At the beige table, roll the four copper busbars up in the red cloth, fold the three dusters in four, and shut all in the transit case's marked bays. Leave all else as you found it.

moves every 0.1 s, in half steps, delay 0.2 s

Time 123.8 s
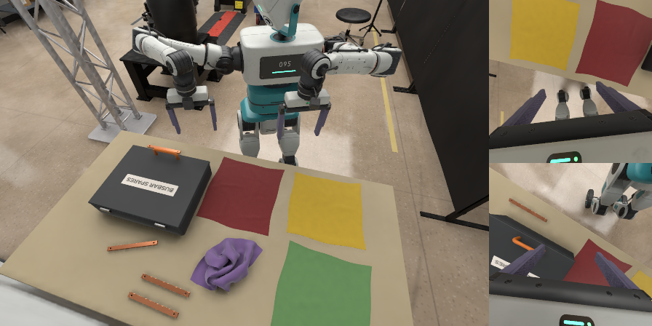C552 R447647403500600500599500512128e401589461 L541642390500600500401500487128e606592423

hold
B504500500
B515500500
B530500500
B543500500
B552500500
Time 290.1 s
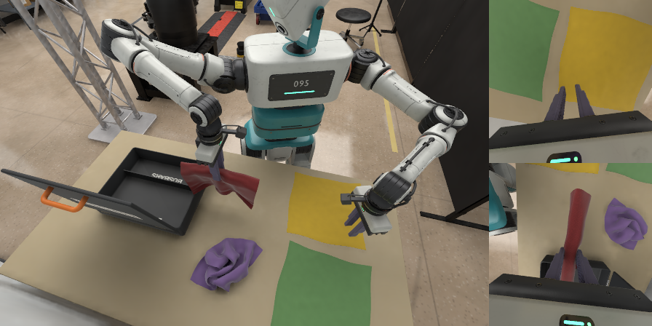C552 R470650354501600500473500404029e413563399 L580679316500600500491500600025e635609368

R454494534e454600544
R460494529501502503500e467588536
R470496521501500503500e485544531
R474496519e496498538
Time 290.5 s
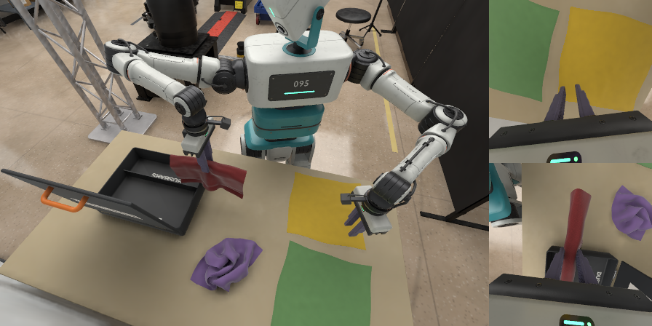C552 R460649362501600500473500404029e401582410 L580679316500600500491500600025e635609368

R474494519e502470549
R471494522e508452560
R459496530
R449494541
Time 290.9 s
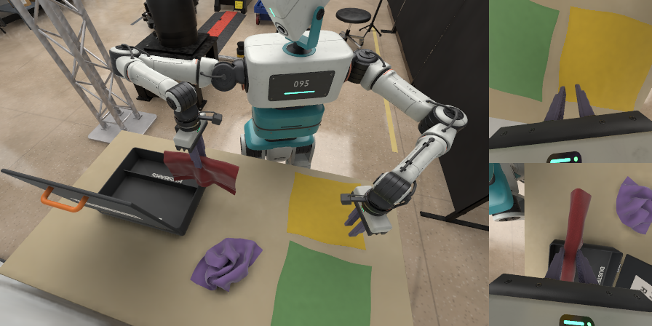C552 R454649366500600500473500404029e400584419 L580679316500600500491500600025e635609368

R445494543
R445494543
R448496543
R450496546
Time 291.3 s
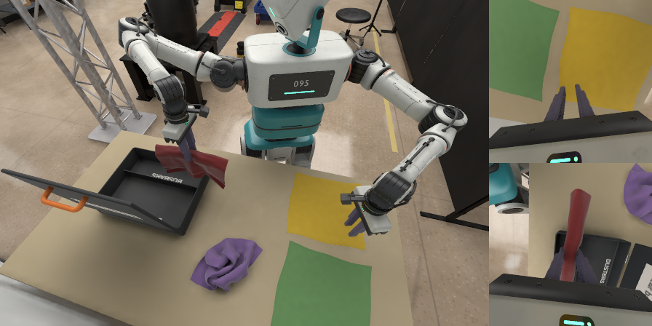C552 R443649374500600499473500404029e406573439 L580679316500600500491500600025e635609368

R448496550
R447496551e533516574
R448496554e526542570
R449498555e522558565
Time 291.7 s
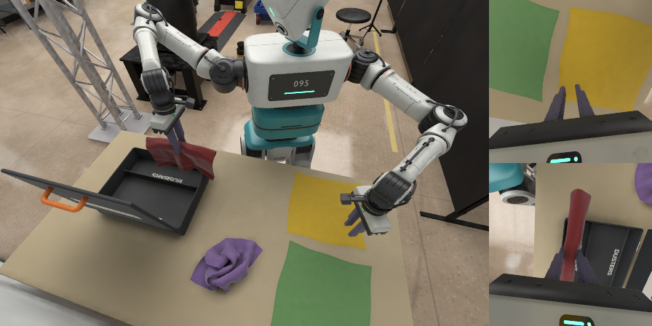C552 R433649383501600499473500404029e414570457 L580679316500600500491500600025e635609368

R454500551e519566555
R462502547e518564545
R475506538e516554534
R484512528e514534523
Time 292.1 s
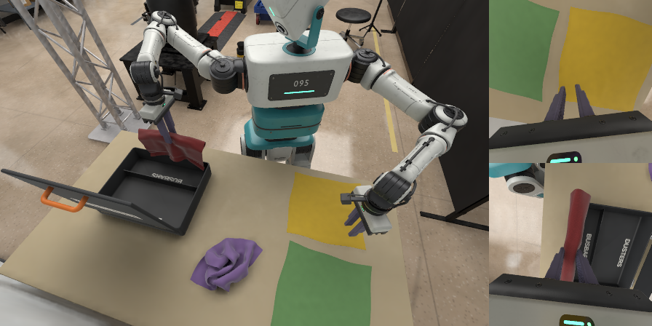C552 R421650396501600499473499404029e420583472 L580679316500600500491500600025e635609368

R491522521e509536515
R496530514e500558507
R500524507e498552503
R501514503e497532498
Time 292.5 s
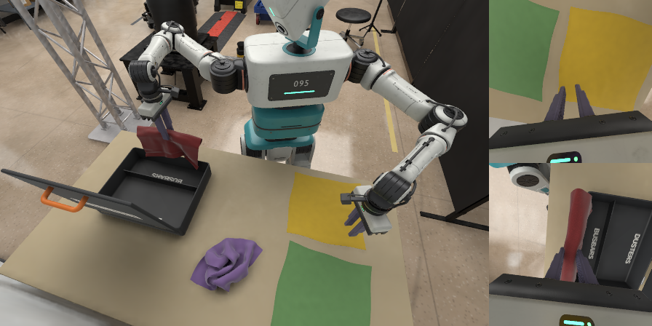C552 R417654403500600500473500404029e423593478 L580679316500600500491500600025e635609368

R502504501e498516499
hold
hold
hold
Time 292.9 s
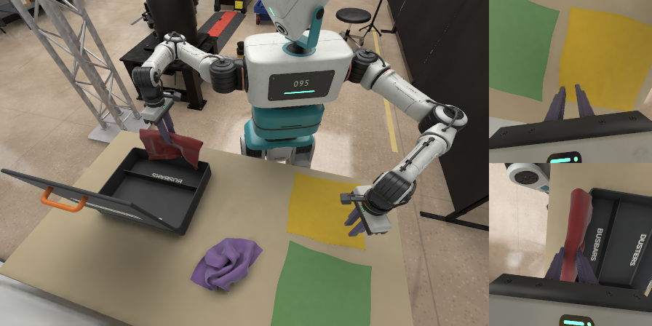C552 R417659404500600500473500404029e423601478 L580679316500600500491500600025e635609368

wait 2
R501492503501500498500
R501488506
R502484508506500499500
R504480512508500498500
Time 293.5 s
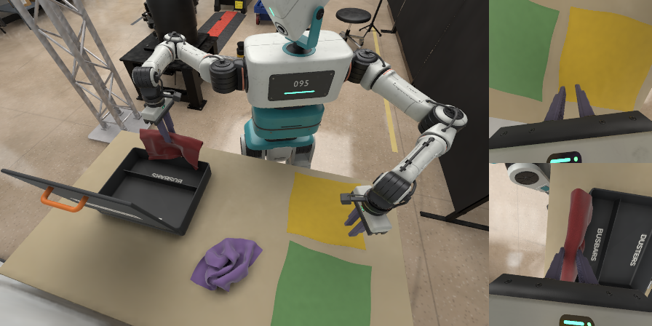C552 R417658404501600500473500404029e423601478 L580679316500600500491500600025e635609368

R505480518511500498500
R506482523514500497500
R508490532518500495500
R509496537522500493500e494470491
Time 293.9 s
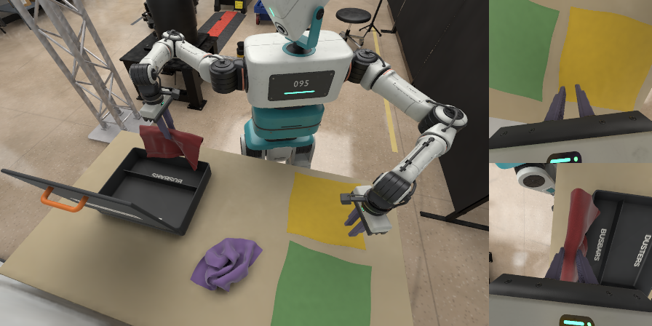C552 R418655407502600506473506404029e422599477 L580679316500600500491500600025e635609368

R509502534520500494500e496458488
R509506527518500498500e495464492
R506512516511500498500e495482492
R503516507507500497500
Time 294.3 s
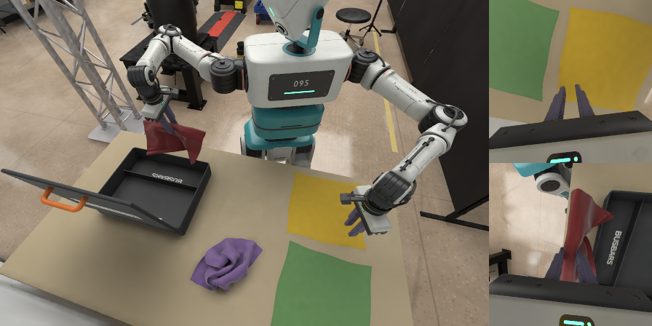C552 R419655414506598520474521406029e421592475 L580679316500600500491500600025e635609368

R501518503
R501516503
R502512501
R500506500
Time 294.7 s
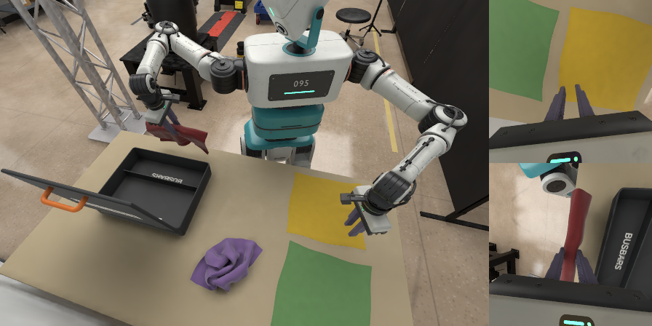C552 R420659416508596526474528407029e419590474 L580679316500600500491500600025e635609368

hold
hold
hold
hold
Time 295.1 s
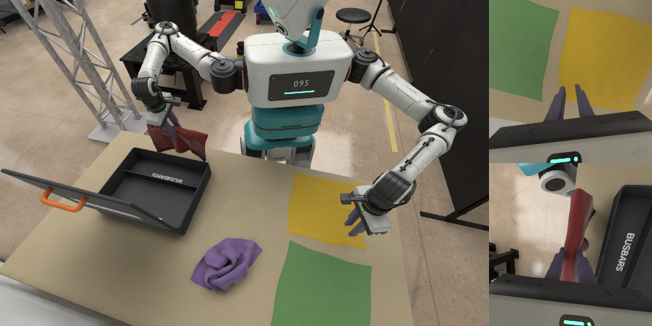C552 R420662417508596526474527407029e420590474 L580679316500600500491500600025e635609368

hold
hold
hold
hold
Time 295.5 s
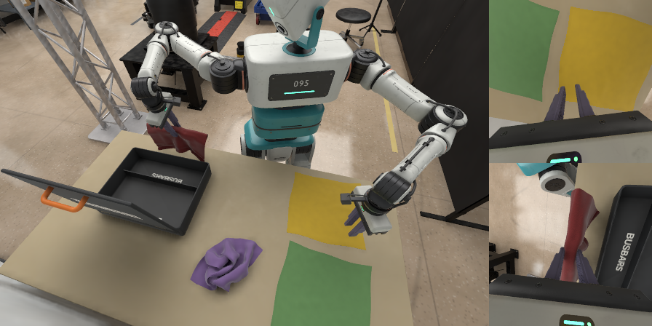C552 R420662417508596526474527407029e420590474 L580679316500600500491500600025e635609368

hold
hold
hold
hold
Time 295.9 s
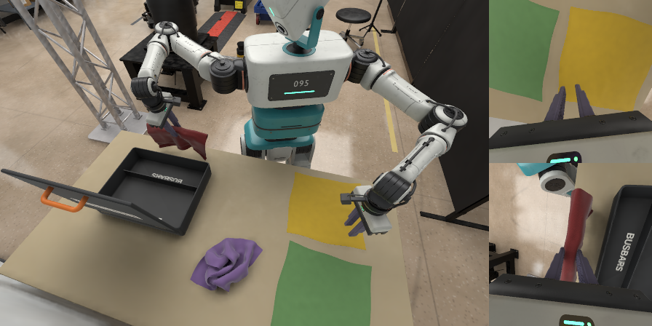C552 R420662417508596526474527407029e420590474 L580679316500600500491500600025e635609368

hold
R501498498
R501500496
R499504490497500501500
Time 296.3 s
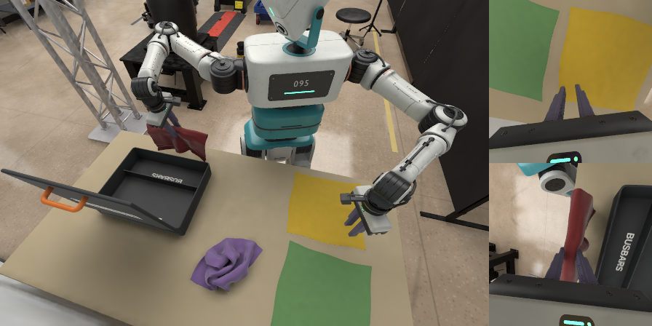C552 R420662417508596526474527407029e420590474 L580679316500600500491500600025e635609368

R497508486
R495510482496500502500
R494510477493500503500
R495510475492500502500
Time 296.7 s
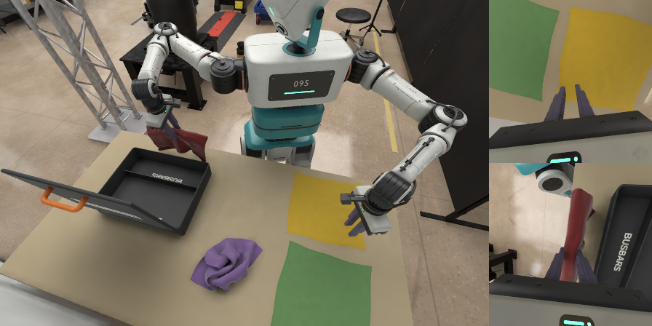C552 R420663415508597525474526407029e418590473 L580679316500600500491500600025e635609368

R495510475492500502500
R493506474493500503500
R493502471493500503500e489512491
R493502471492500502500e491518492
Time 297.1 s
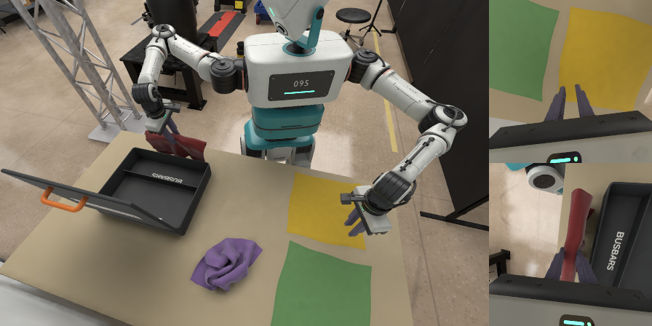C552 R418667410506598520473520406029e417592471 L580679316500600500491500600025e635609368

R493502471492500502500e492512495
R493500471491500503500
R494500470491500503500
R494500470492500502500
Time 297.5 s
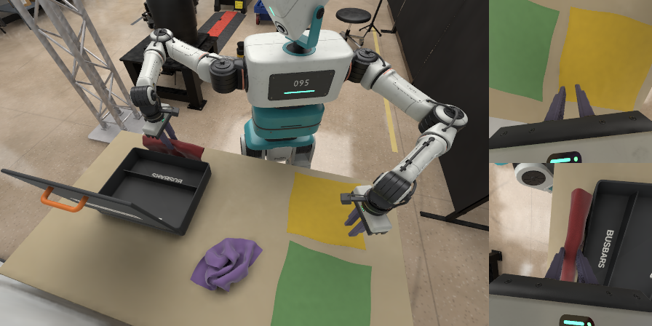C552 R417668404504599515473515405029e415594469 L580679316500600500491500600025e635609368

R491500470492500502500
R491500470492500502500
R492500468492500502500
R493500467492500502500
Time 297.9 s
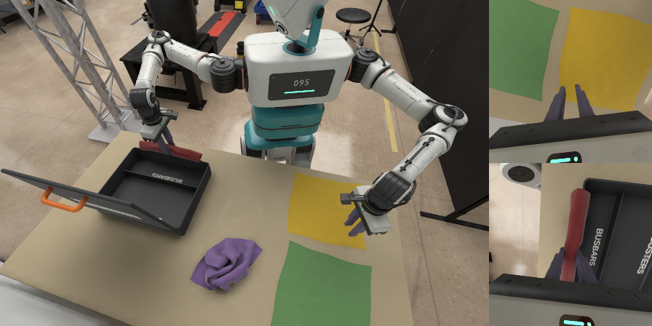C552 R415669397503600508473508404029e413595467 L580679316500600500491500600025e635609368

R494502470492500502500
R495502475493500503500e493512488
R494504480
R495512485
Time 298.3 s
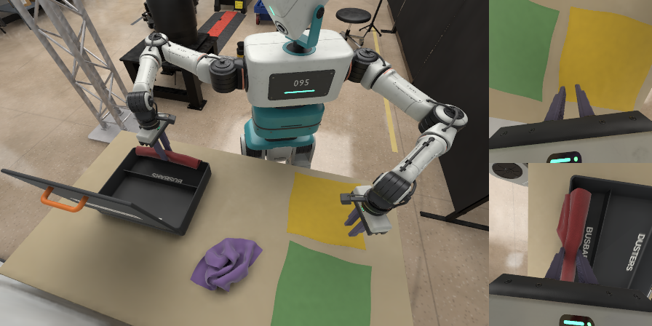C552 R413670390501600501473502404029e411596464 L580679316500600500491500600025e635609368

R498520489
R500524493
R499522497
R500522500
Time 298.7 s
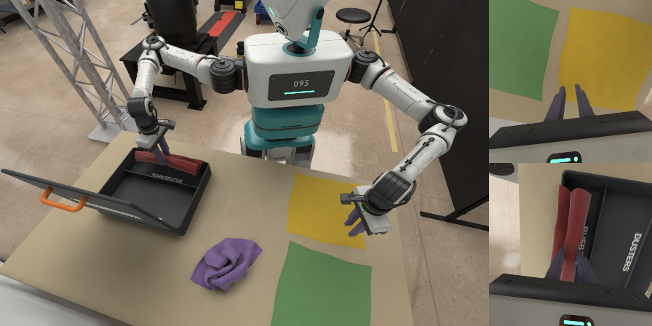C552 R412674386500600500473500404029e409597461 L580679316500600500491500600025e635609368

R500522500
R501518498
R502512501
R502506501
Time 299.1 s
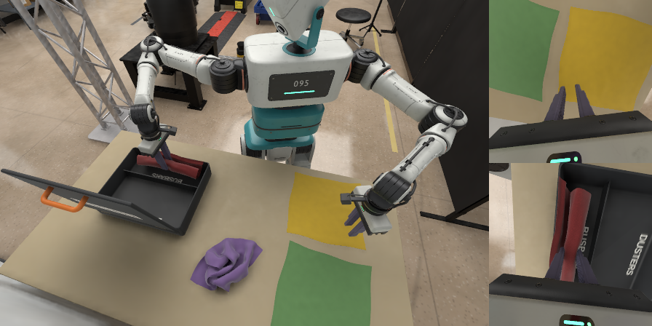C552 R411680386500600500473500404029e408597459 L580679316500600500491500600025e635609368

R500502500
R500500500
hold
hold
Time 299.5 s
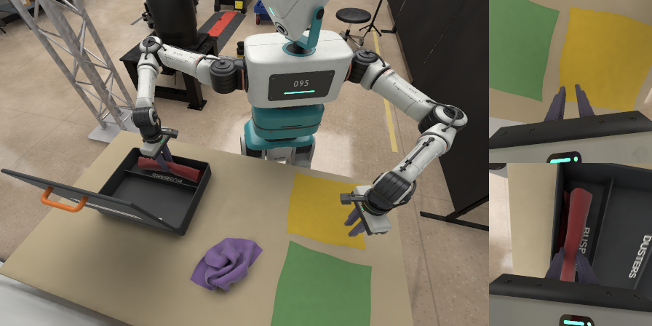C552 R412683386500600500473500404029e408597458 L580679316500600500491500600025e635609368

hold
R500496500
R500498500e501508506
R500502500
R502506501
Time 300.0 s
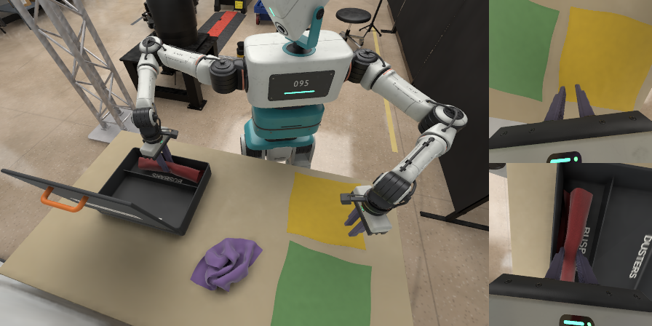C552 R411683386500600500473500404029e408597458 L580679316500600500491500600025e635609368

R502510501
R502510501
R500510500
R500508500
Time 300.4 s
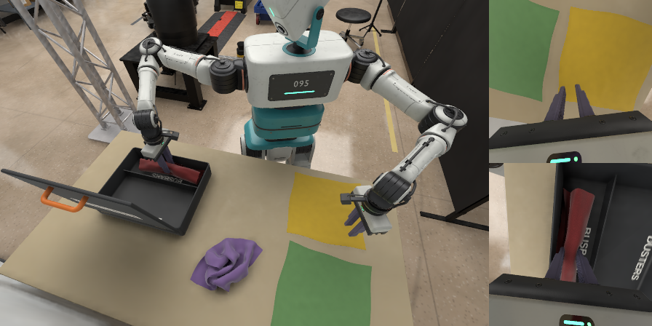C552 R412686386500600500473500404029e407598458 L580679316500600500491500600025e635609368

R500504500
hold
R502496501
R502496501
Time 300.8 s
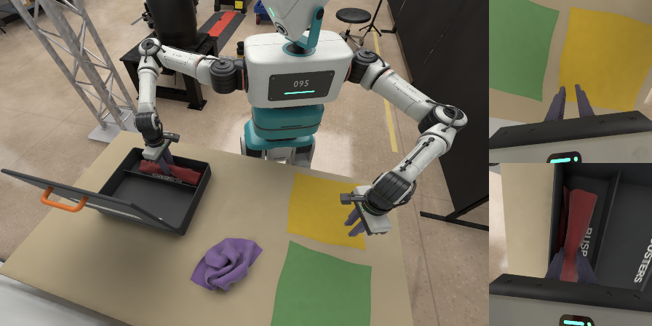C552 R411688386500600500473500404029e407598457 L580679316500600500491500600025e635609368

hold
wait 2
R500498500
R500500500
R500502500
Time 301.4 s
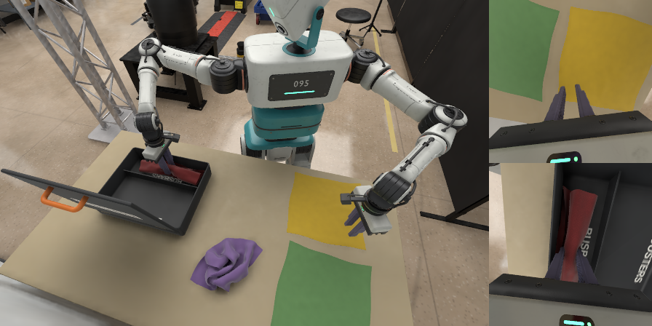C552 R412688386500600500473500404029e407598457 L580679316500600500491500600025e635609368

hold
R502502501
R502504501
hold
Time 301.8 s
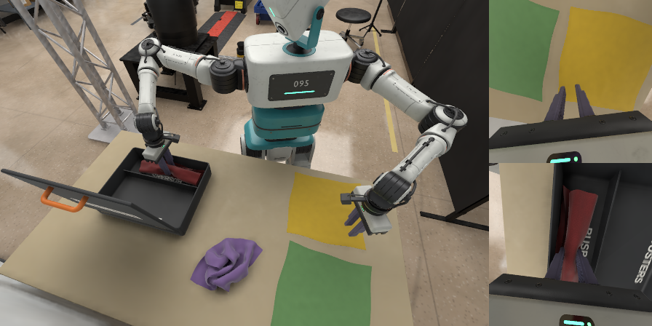C552 R412689386500600500473500404029e407598457 L580679316500600500491500600025e635609368

R499504502
R500506500
R500496500500500500500
hold
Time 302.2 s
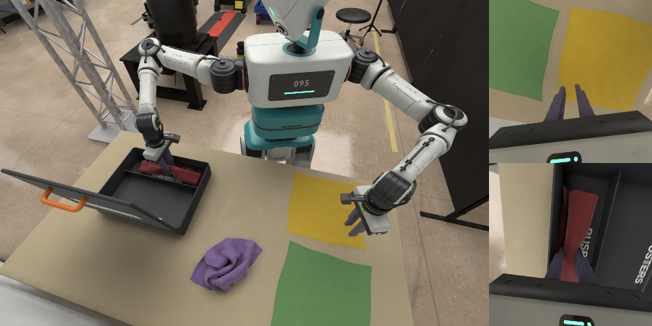C552 R412690386500600499473500404029e407598457 L580679316500600500491500600025e635609368

R500498500
hold
hold
hold
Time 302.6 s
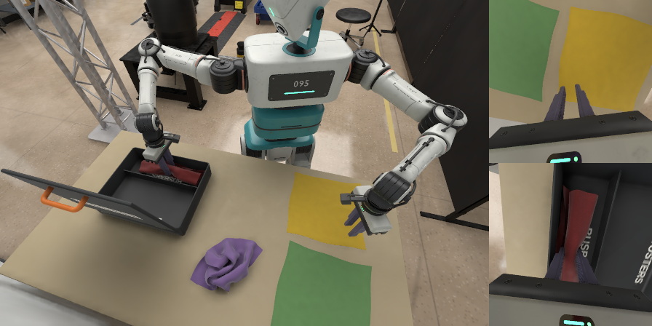C552 R412689386500600500473500404029e407598457 L580679316500600500491500600025e635609368

R500500500
hold
R502502501
hold
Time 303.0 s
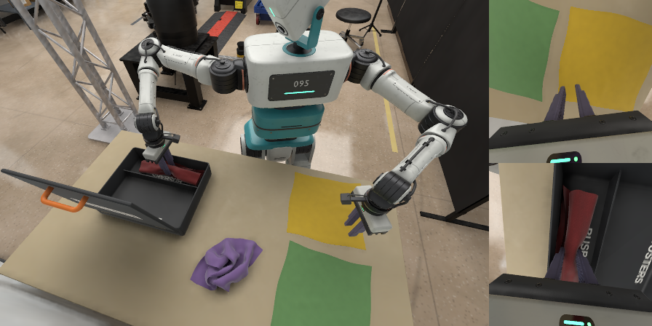C552 R412689386500600499473500404029e407598457 L580679316500600500491500600025e635609368

hold
hold
hold
R500500500503500499510
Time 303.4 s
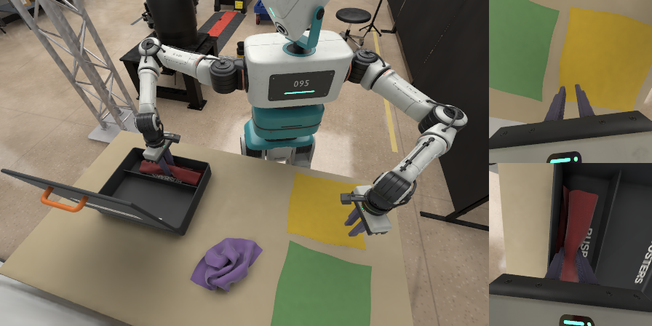C552 R412689386500600499473499404029e407598457 L580679316500600500491500600025e635609368

R498504499503500499511
R498504499500500500500
R499502497
hold
